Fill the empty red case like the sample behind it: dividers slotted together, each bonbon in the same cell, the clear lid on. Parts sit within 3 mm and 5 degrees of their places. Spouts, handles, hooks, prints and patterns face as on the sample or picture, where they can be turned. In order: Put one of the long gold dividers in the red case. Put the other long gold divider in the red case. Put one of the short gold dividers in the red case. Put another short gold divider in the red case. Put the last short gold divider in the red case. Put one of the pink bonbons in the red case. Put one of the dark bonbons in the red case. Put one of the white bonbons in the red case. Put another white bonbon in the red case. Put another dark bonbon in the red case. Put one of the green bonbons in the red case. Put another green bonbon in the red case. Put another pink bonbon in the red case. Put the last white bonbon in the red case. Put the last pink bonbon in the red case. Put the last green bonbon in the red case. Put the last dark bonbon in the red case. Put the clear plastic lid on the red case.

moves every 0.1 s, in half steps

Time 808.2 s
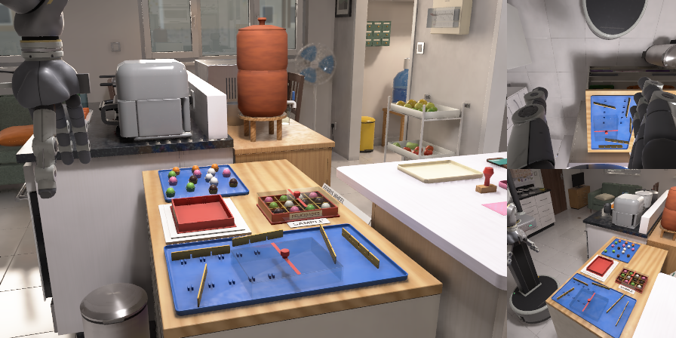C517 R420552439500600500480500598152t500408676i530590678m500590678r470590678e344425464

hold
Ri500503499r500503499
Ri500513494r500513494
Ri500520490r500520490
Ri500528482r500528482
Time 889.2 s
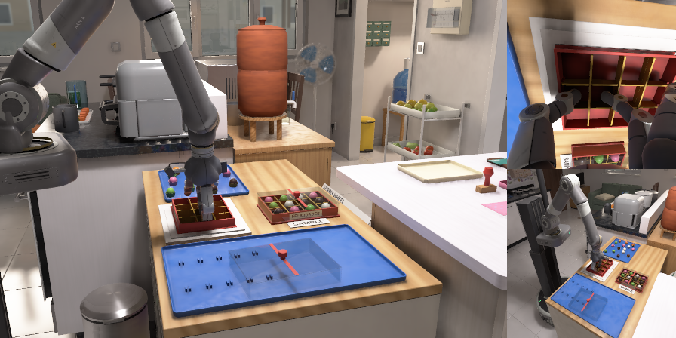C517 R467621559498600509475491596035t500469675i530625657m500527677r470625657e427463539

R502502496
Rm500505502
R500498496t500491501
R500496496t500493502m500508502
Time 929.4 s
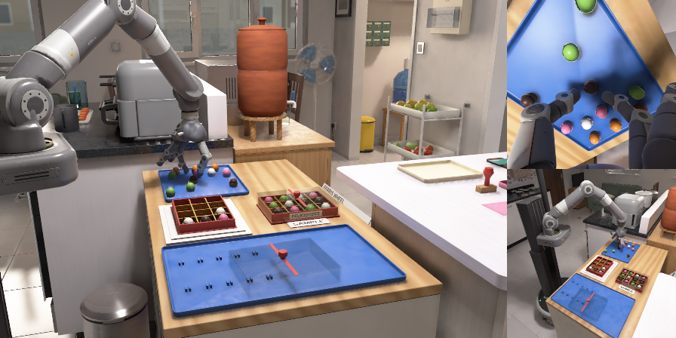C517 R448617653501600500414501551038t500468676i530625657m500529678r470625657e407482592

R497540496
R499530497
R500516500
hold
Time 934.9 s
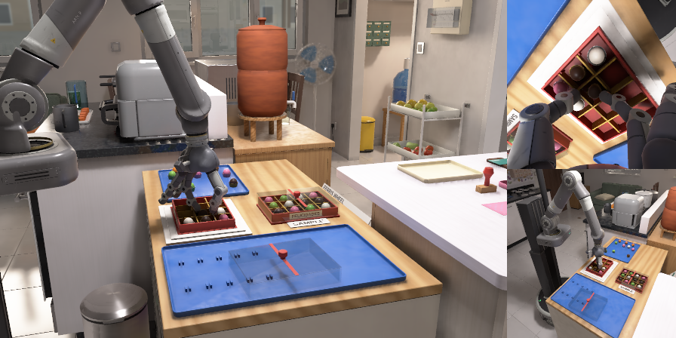C517 R467617562507600496414508551035t500466675i530625657m500525678r470625657e419460551

hold
hold
R495480518t500503500m500504500
R491460540502500501500
R481464571
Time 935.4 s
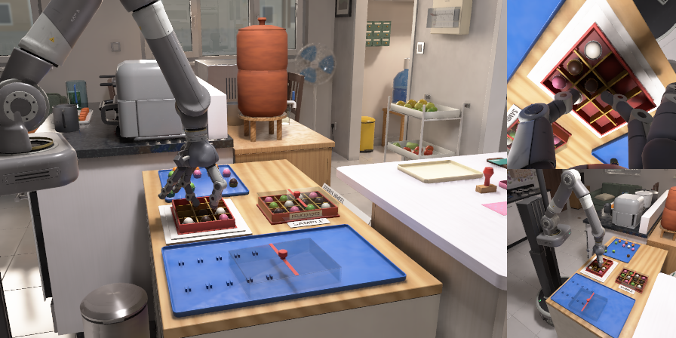C517 R466612567507600496414507551038t500466676i530625657m500528678r470625657e415458551

R475484593501498503500
R473494605500498504500
R475496606501500503500
R474498604503502504500
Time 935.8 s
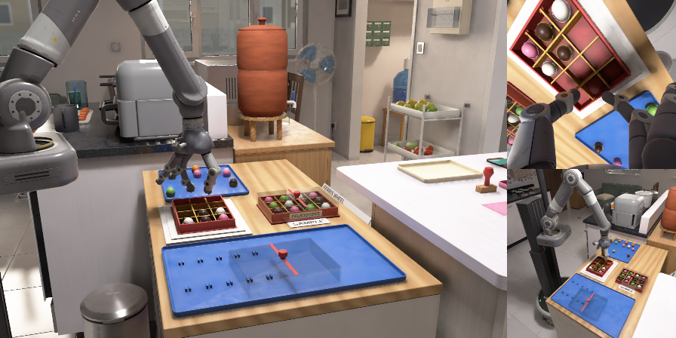C517 R461610586505600497414506550038t500467676i530625657m500529678r470625657e411459560

R473500605503500504500e489518548
R473502605e486520549
R470504606504500502500e489524548
R473506605503500504500
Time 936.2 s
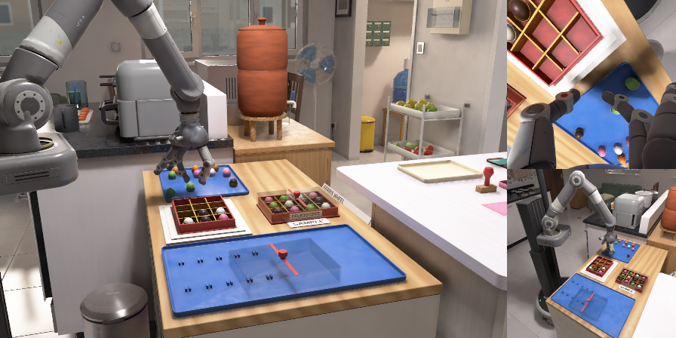C517 R454610612503600498414503551038t500468676i530625657m500529678r470625657e408463570

R476512600503500504500
R478524587
R483532568
R490522537502498501500
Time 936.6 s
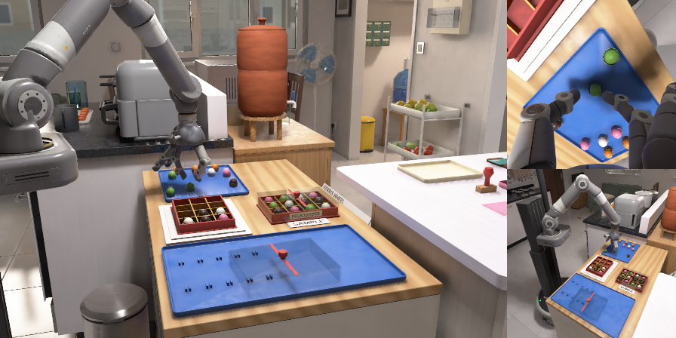C517 R449614629501600499414501551038t500468676i530625657m500529678r470625657e408471581

hold
hold
hold
R500520500
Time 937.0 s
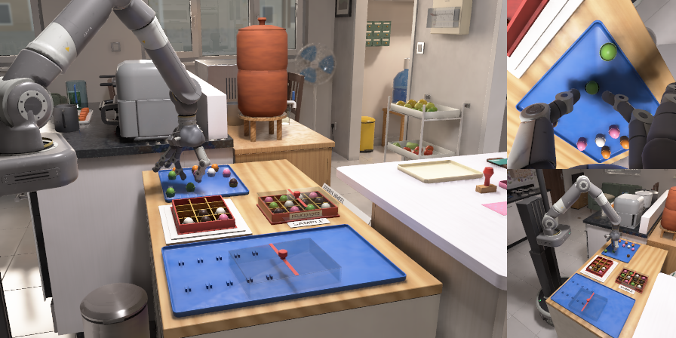C517 R448616632500600499414501550038t500468676i530625657m500529678r470625657e408472582

R498540499
R498540499
R500528500
R498516499
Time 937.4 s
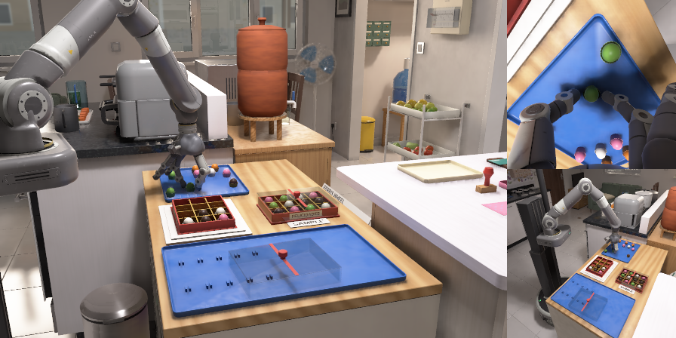C517 R448623632500600499414501550038t500468676i530625657m500529678r470625657e411476585

hold
hold
R500498500
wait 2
Rt500504501m500498501
Rt500506500m500494499
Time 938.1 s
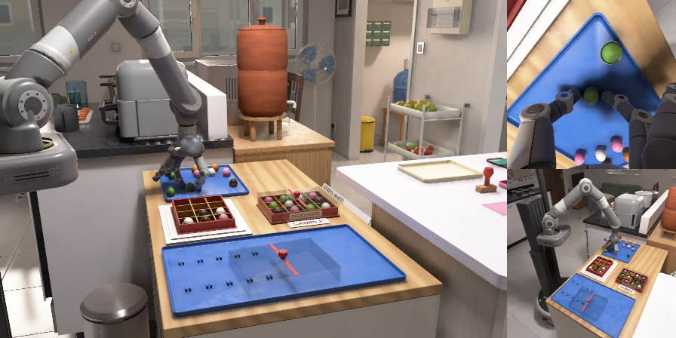C517 R448624632500600499414501550038t500468676i530625657m500529678r470625657e411477585

Rt500506500
Rt500507499m500494499
Rt500507499m500494499
Rt500507499
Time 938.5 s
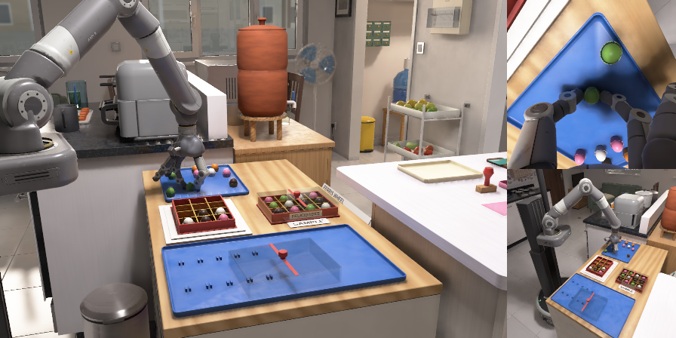C517 R448624632500600499414501550028t500474676i530625657m500525678r470625657e411477585

Rt500505499m500494498
hold
hold
R502474492
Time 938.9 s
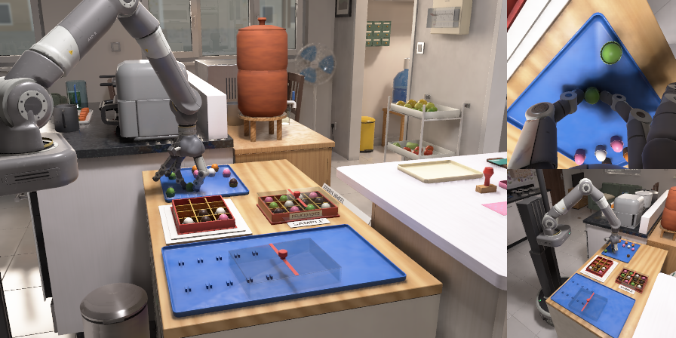C517 R448624632500600499414501550027t500475676i530625657m500525678r470625657e411477585

R503450481
R504444453501502498500
R507452425e482450452
R508466410498500499500e484454452
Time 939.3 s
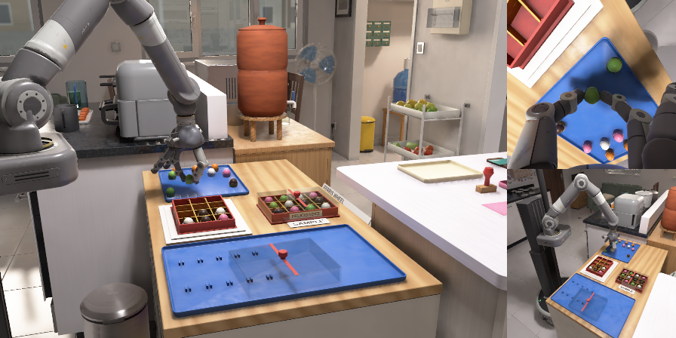C517 R449613622502600500414501551027t500475676i530625657m500525678r470625657e408467576

R508480405496500498500
R509490403
R509492403498500499500
R508496401497500496500
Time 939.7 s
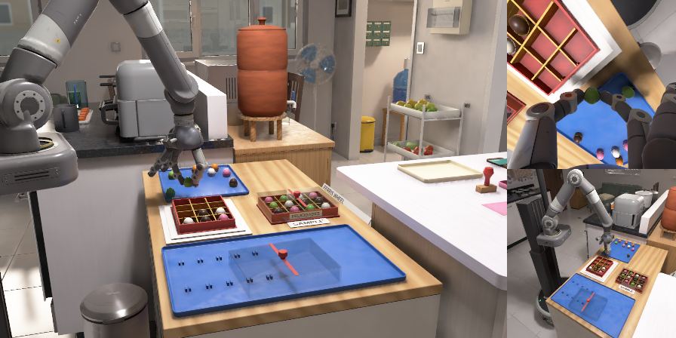C517 R451610601503600499414503551027t500475676i530625657m500525678r470625657e407459565

R508500401
R507500403
R509500403496500498500
R510502402
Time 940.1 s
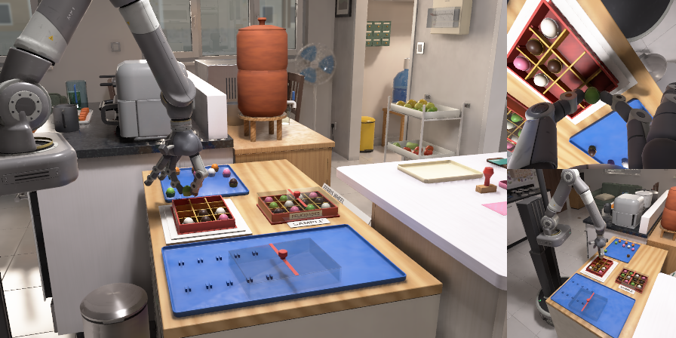C517 R453610580505600498414505551027t500475676i530625657m500525678r470625657e408455555

R508502405497500496500
R509506412
R506508427
R503506459
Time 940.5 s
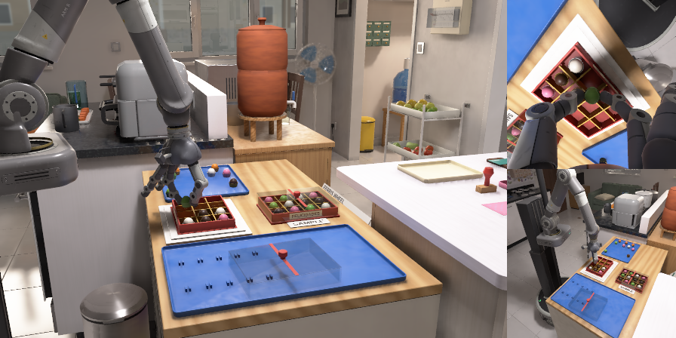C517 R455611561506600497414507550027t500475676i530625657m500525678r470625657e410454546

hold
hold
hold
R501518498
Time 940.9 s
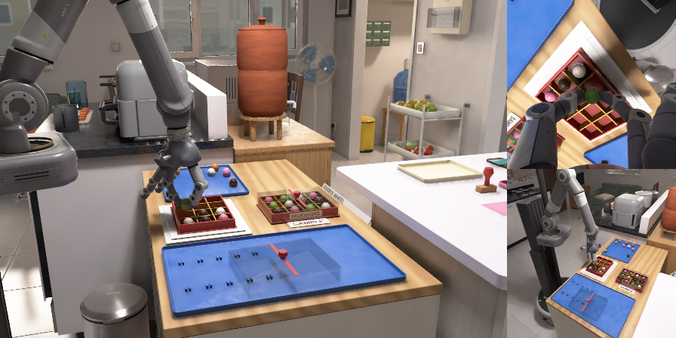C517 R455611559506600497414507550027t500475676i530625657m500525678r470625657e410454546

R501534498
R500526500
hold
hold
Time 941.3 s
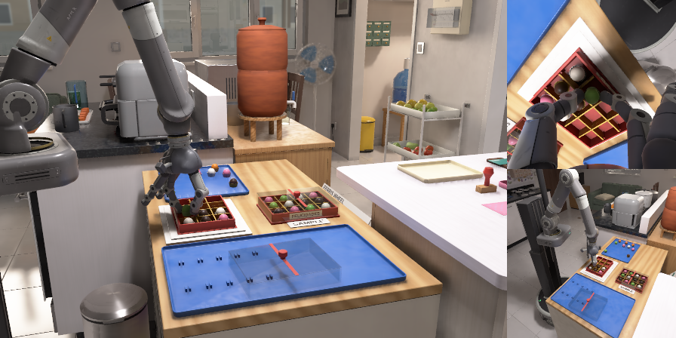C517 R455616559506600496414507550027t500475676i530625657m500525678r470625657e414456548

hold
R502500501t500496500m500499500
Rt500497499m500499500
Rm500499500
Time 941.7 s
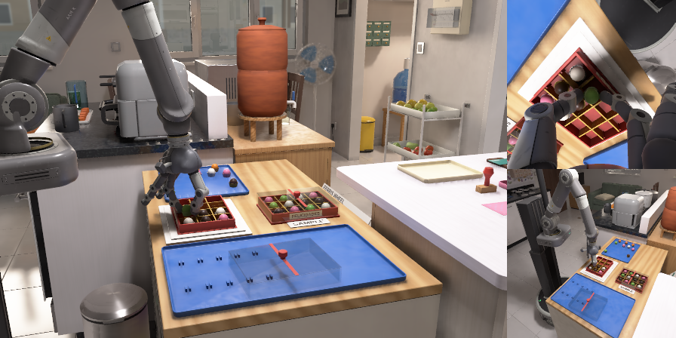C517 R455616559506600497414507550028t500473676i530625657m500525678r470625657e414456548

Rt500497499m500499500
Rt500496499
Rt500496500
Rt500494500m500501500
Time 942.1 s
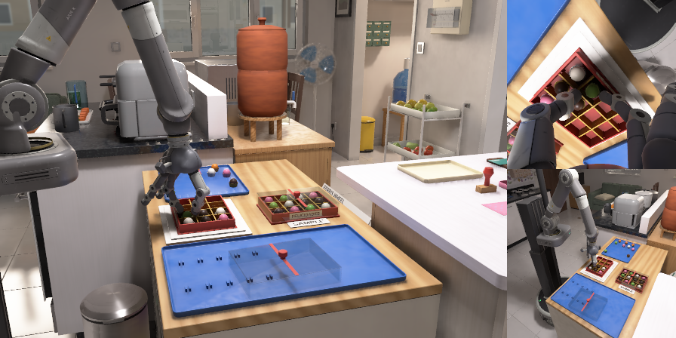C517 R455616559506600497414507550032t500469675i530625657m500524678r470625657e414456548

Rt500496501m500501500
hold
hold
R500492500498510499500t500503500m500505500
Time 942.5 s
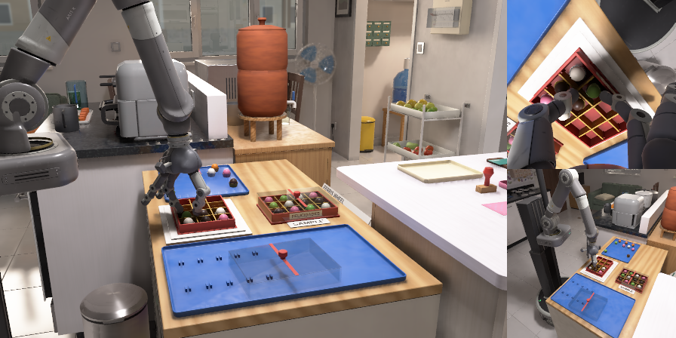C517 R455616559506600497414507550037t500465676i530625657m500525678r470625657e414456548

R500484500498522499500
R499486502498530499500e480494517
R500494500499534497500e485500521
R500498500498536499500
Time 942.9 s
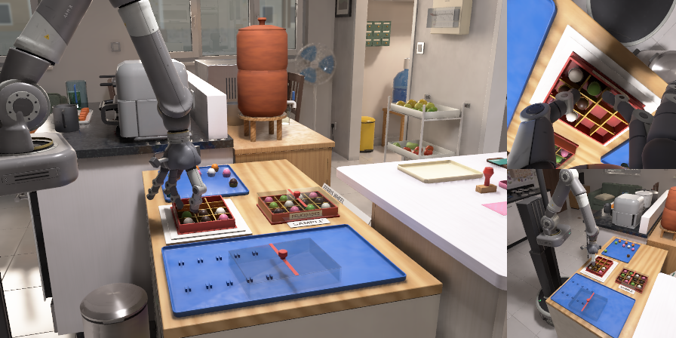C517 R455614559507600494426509567039t500468676i530625657m500530678r470625657e410455551

R500498500498536499500
R500498500498534499500
R500498500498534499500
R500498500498536499500
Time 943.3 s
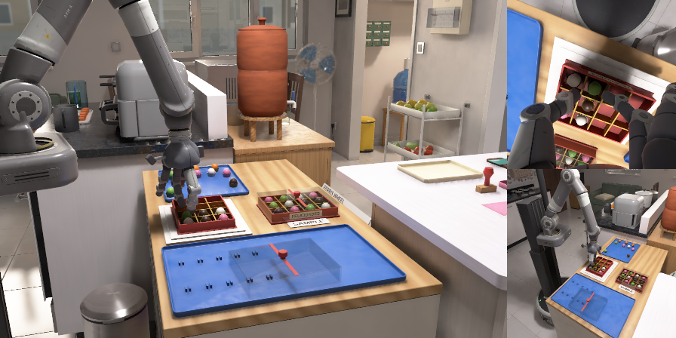C517 R455613559505599491450510586039t500468676i530625657m500530678r470625657e408456555

R500498500498536499500
R498498499498534499500
R500498500498534499500e491504522
R500498500498536499500
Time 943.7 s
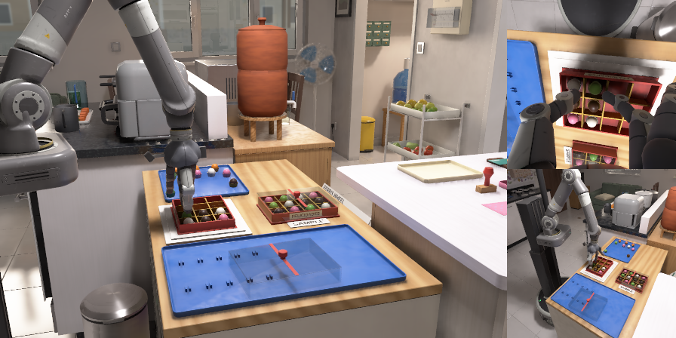C517 R455613559503599489476512596039t500468676i530625657m500530678r470625657e407457559

R500500500498536499500
R498500499498534499500
R498498499497534501500
R498498499497536501500
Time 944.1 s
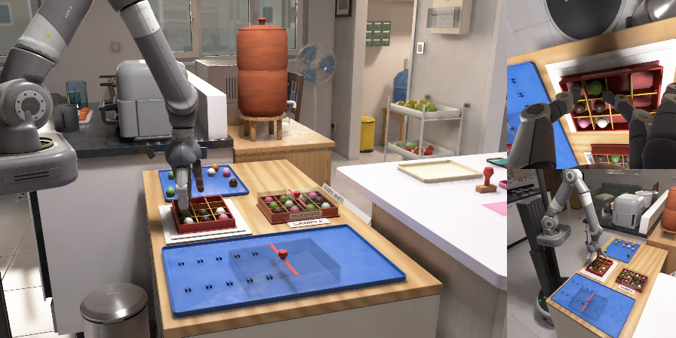C517 R454612559500599487499513599039t500468676i530625657m500530678r470625657e406458563

R498500499499536502500
R499500497500534500500
R501500498498534499500
R498500499497536501500
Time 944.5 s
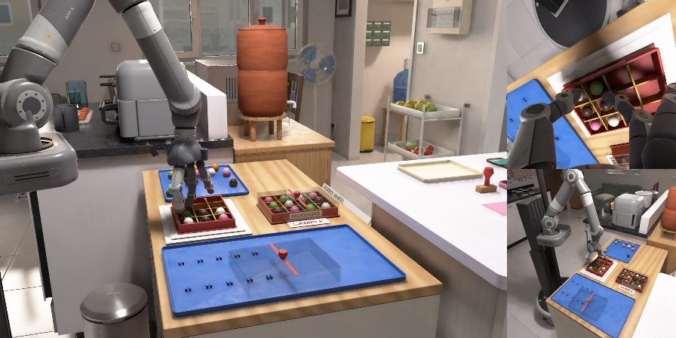C517 R454612558497599487526514595039t500468676i530625657m500530678r470625657e406459565

R498500499497534501500
R499500497499534502500e501508516
R499500497499534502500
R500500500500520500500
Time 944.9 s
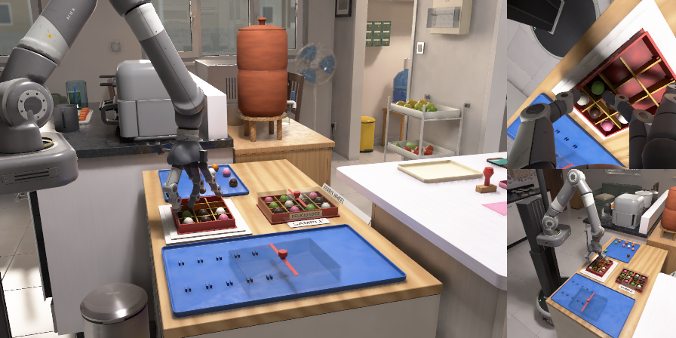C517 R454612558492599487550515585039t500468676i530625657m500530678r470625657e406461569

R500500500500506500500
hold
hold
R500508500
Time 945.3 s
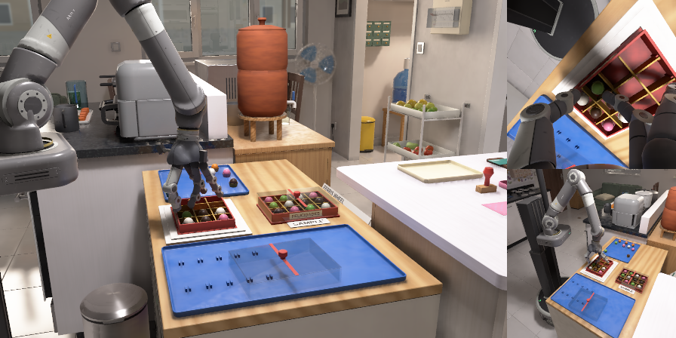C517 R454613558492599487553515584039t500468676i530625657m500530678r470625657e406461569

R498514499
R498514499
R500512500
R500508500
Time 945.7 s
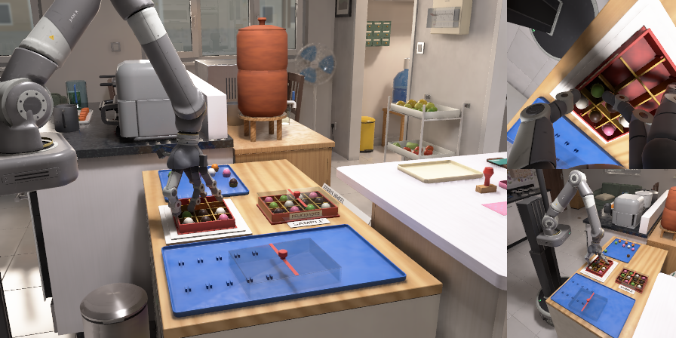C517 R454616558492599487553516584039t500468676i530625657m500530678r470625657e408463570

hold
hold
R497500496
R496500495
R497500496
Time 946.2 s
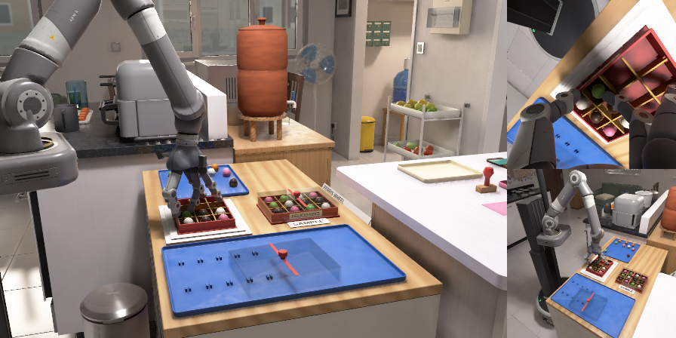C517 R453616558492599487553516584038t500468676i530625657m500530678r470625657e408463570

hold
hold
R494478517500498500500
R487460538501492498500
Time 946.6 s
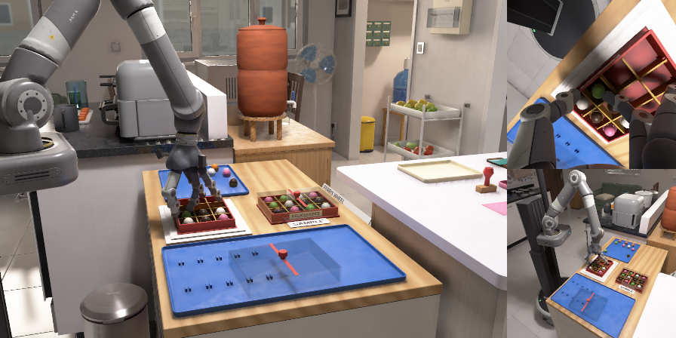C517 R453614559492599487552515584038t500468676i530625657m500530678r470625657e407462569

R479466563504480497500
R473484583504470497500
R473496592505464498500
R471498593507462499500
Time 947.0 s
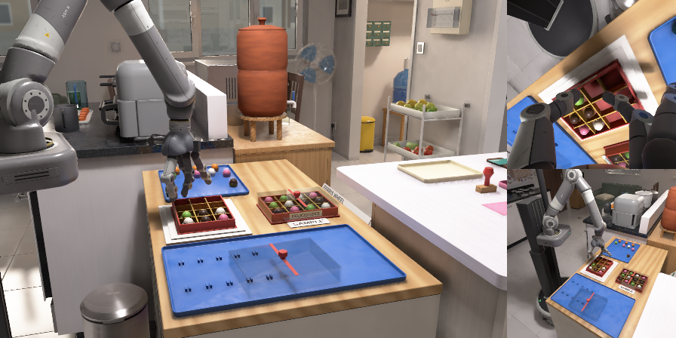C517 R447609576496599489534512593038t500468676i530625657m500530678r470625657e398458570

R470498590507464499500
R470500590507464499500e475504519
R471502593507462499500
R471504593507462499500
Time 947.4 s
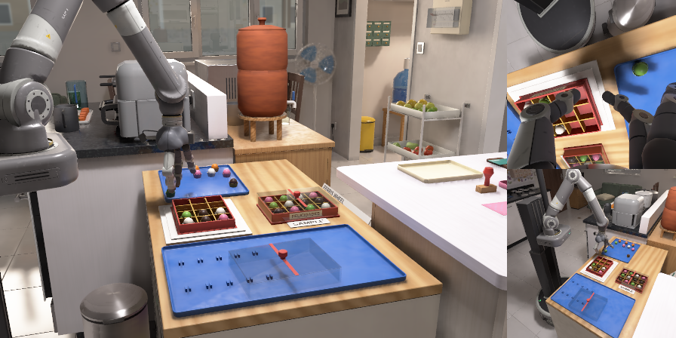C517 R441610596499600493506507600038t500468676i530625657m500530678r470625657e392459574

R472506589509464500500
R471512586509466500500
R476524578506470501500
R482534562506478501500
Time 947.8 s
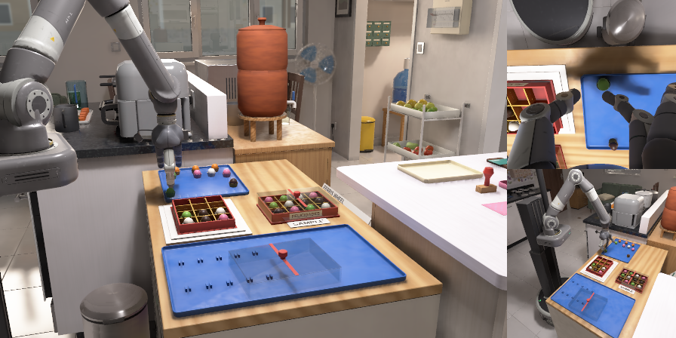C517 R435613615501600498480502598038t500468676i530625657m500530678r470625657e392462579

R490524533504488500500
R495508509
R500498500502500501500
hold
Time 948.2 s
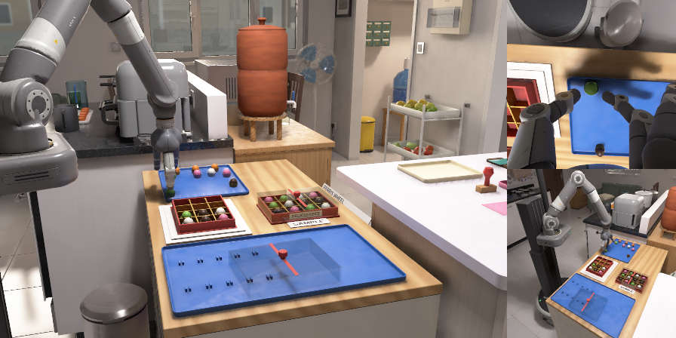C517 R433616619501600499475501597038t500468676i530625657m500530678r470625657e393465582

hold
R500520500
R500538500
R501540498
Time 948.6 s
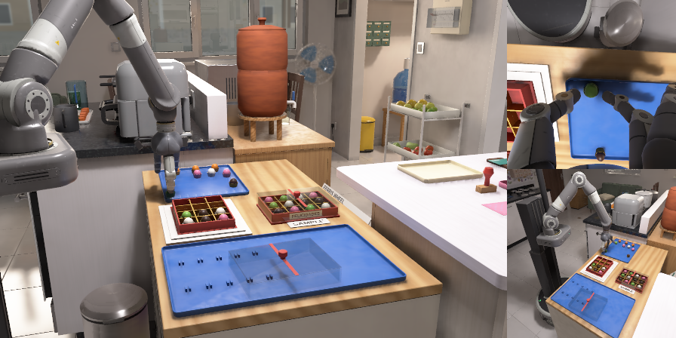C517 R433619619500600499475501597038t500468676i530625657m500530678r470625657e395467584

R501530498
R499516497
hold
hold
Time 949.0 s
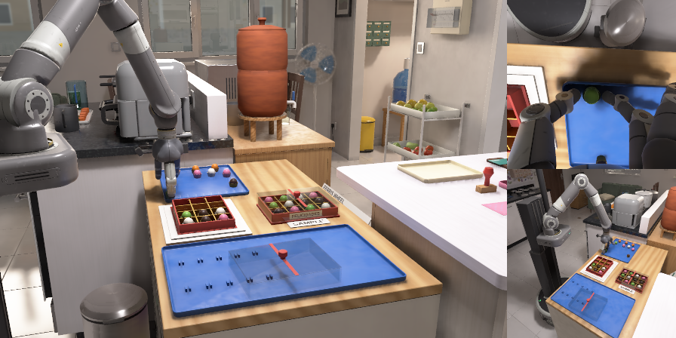C517 R433624619500600499475501597038t500468676i530625657m500530678r470625657e397469586

hold
Rt500504501m500498501
Rt500506500m500494499
Rt500506500
Rt500507499m500494499
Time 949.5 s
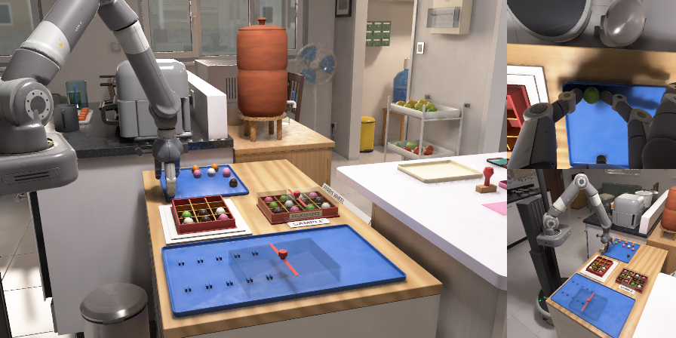C517 R433624619500600499475501597030t500473676i530625657m500526677r470625657e397469586

Rt500507499m500495499
hold
Rm500494498
hold
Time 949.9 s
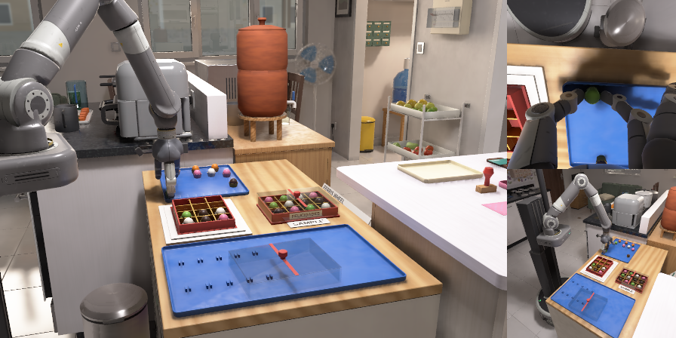C517 R433624619500600499475501597027t500475676i530625657m500526678r470625657e397469586

hold
R505472496500496500500
R514446487500490500500e481466470
R532442469498480499500e492466462
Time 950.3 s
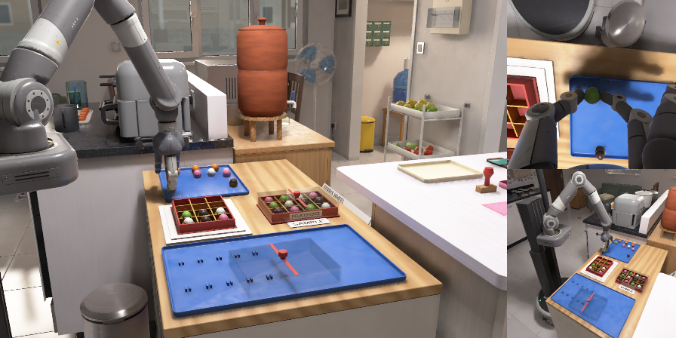C517 R435616617500600500469500595027t500475676i530625657m500525677r470625657e395466582

R548452450496472498500
R561468442496466500500
R564480436496464500500
R565490434496466498500
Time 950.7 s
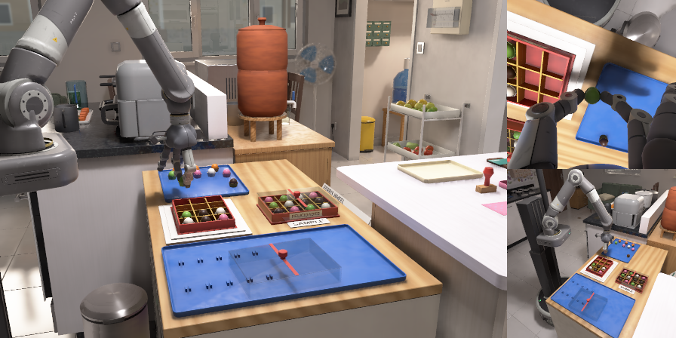C517 R449610604502600497446503584027t500475676i530625657m500525677r470625657e400461573

R565496434497466496500
R566500433496466498500
R566500433496466498500
R565502434497466496500
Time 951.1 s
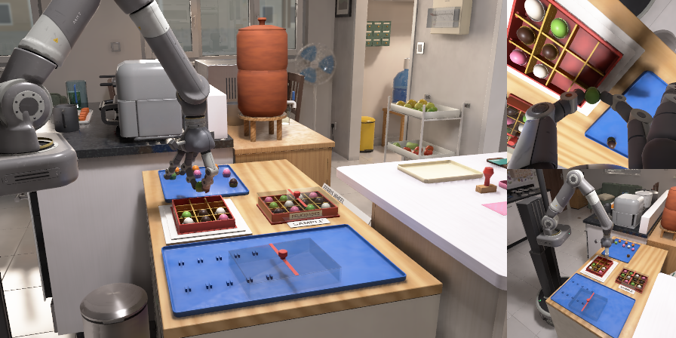C517 R463610589504600496426506567027t500475676i530625657m500525677r470625657e409461564

R562502435497466496500e536504469
R558506440499472497500e534506473
R553508449499480497500
R531506471498490499500
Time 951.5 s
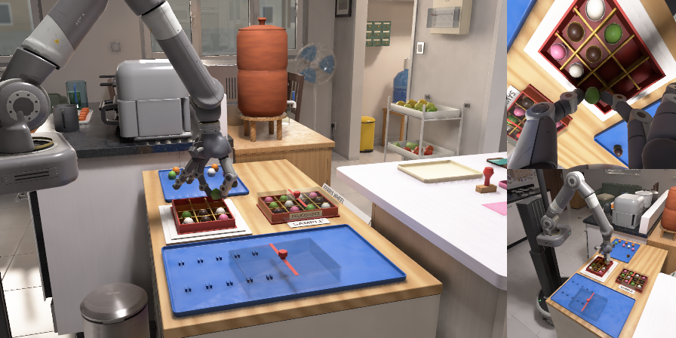C517 R475611577506600496415507551027t500475676i530625657m500525677r470625657e417462558

R507502490
hold
R499498502501500498500
hold
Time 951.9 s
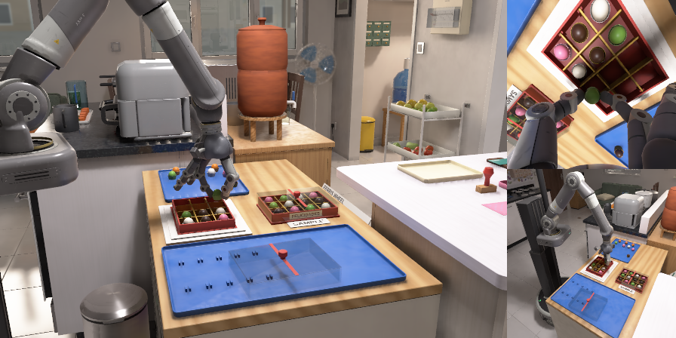C517 R475611577507600496414508551027t500475676i530625657m500525677r470625657e418462557

R501500498
R500502500
R499512502
R499522502
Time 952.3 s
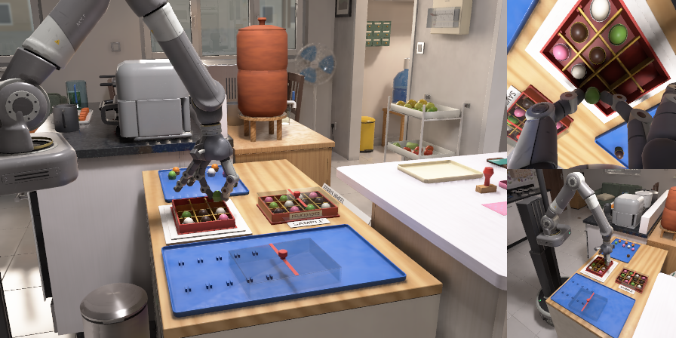C517 R475613577507600496414508551027t500475676i530625657m500525677r470625657e419463557

R500522500
R500516500
R500510500
hold
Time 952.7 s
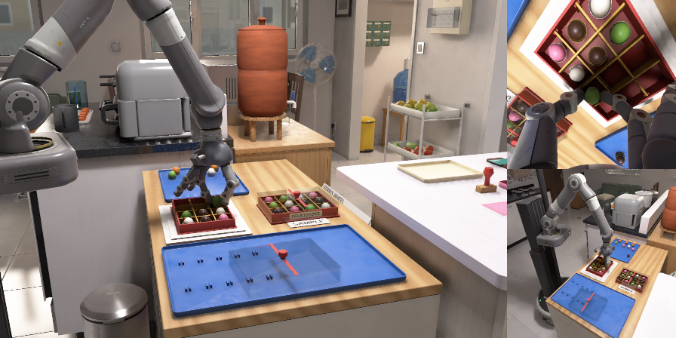C517 R475616577507600496414508551027t500475676i530625657m500525677r470625657e421465559

hold
Rt500496500m500499500
Rt500497499m500499500
Rm500499500
Rt500497499
Rt500496499
